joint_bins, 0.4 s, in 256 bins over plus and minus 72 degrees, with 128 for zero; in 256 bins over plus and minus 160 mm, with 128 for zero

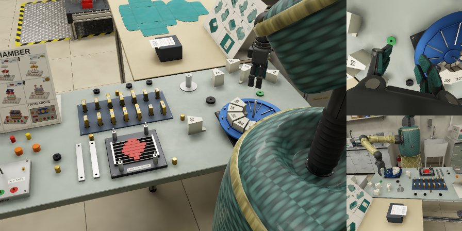R joints 126 68 44 106 100 76 -5, 676 -484 109, -1 1 -100, -58 81 1, 66. Torso joints 649. Base. Camera -159 391 899, 66 -39 -64, -51 -86 -1

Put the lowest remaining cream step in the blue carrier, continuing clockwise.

128 127 125 113 132 128 181 151 128 128 128 128
